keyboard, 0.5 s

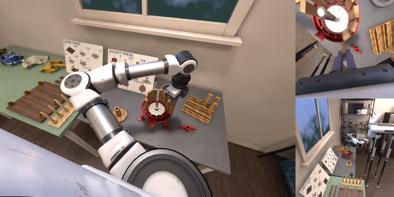R 133 443 345, 1 100 0, 72 -1 69, 11. Base. Camera 693, 0 77 64, 100 0 0

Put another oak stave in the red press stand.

> a104 f4 w14 e2 x11
